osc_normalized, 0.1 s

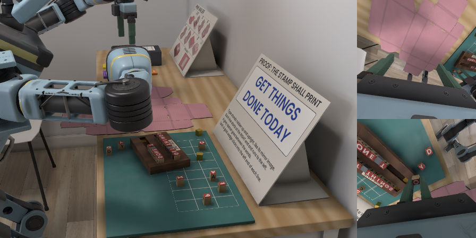R 413 -179 85, 1 0 -100, -84 54 -1, 17. L 519 137 272, 0 0 -100, 0 -100 0, 110. Base. Camera 74 -1271 620, 38 83 -41, 91 -42 1

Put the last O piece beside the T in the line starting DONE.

[0.060, -0.109, -0.007, 0.004, -0.001, 0.230, 0.74, 0.000, 0.000, 0.000, 0.000, 0.000, 0.000, -1.00, 0.000, 0.000, 0.000]
